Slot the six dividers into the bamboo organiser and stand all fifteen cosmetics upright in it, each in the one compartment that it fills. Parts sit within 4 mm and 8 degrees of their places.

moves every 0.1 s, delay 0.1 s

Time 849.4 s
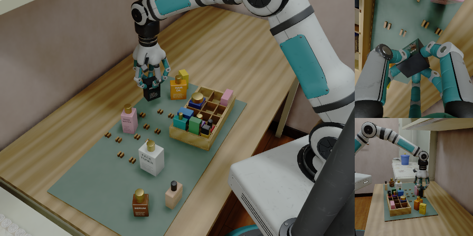C543 R480664472501600500447500585029t500475646i530490646m508520644r492520644l470490646e550558409

R548475486499485497500t500526483r501472485
R550480486499485496500t500526484i465512478m499470484
R551484486499484496500t500525484m500470484r499471485
R552489486499484496500
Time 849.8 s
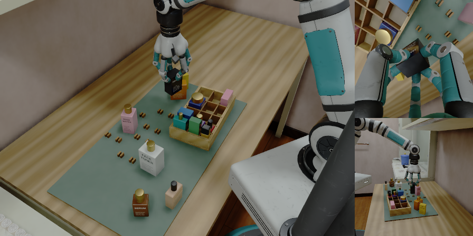C543 R498653467504600501430502572029t500476646i529490646m508520644r492520644l470490646e564547400

R552495486499484496500i464512477m502469484r498471485l537512476
R547503487499485496500m503469485r497471486l537513476
R539511489499488496500
R525520493500493497500i464513477m504469485r495470486
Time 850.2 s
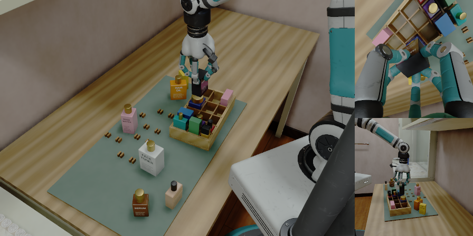C543 R522650460509600502414507551029t500475646i529490646m508520644r491520644l470490646e576540391

R513526496500496499500
R506524499
R502517500
R501508499
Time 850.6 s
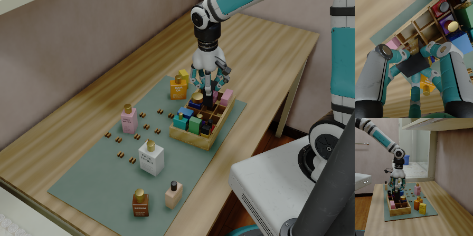C543 R529660459511599502411509545029t500475646i529490646m509520644r491520644l470490646e576540392

Rt500526484m505469485r494470486
hold
hold
R502502501500500498500
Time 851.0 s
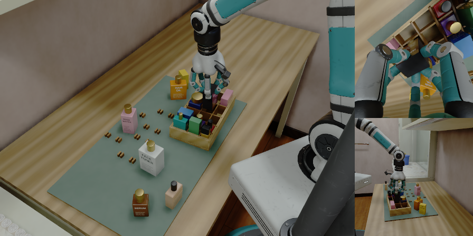C543 R529662458511599502411509545029t500475646i529490646m509520644r491520644l470490646e575541393

R502505501500500497500
R501505500
R501503499500500499500
R498502498i464512476m505470486r494471487l537512475
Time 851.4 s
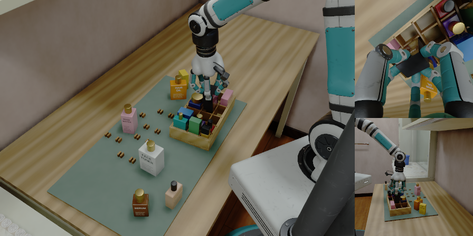C543 R529664459514599502411512545029t500475646i529490646m509520644r491520644l470490646e574542394

R495502498
R497503498
R501504499500500502500i464512477l536511477
R505507501500500504500
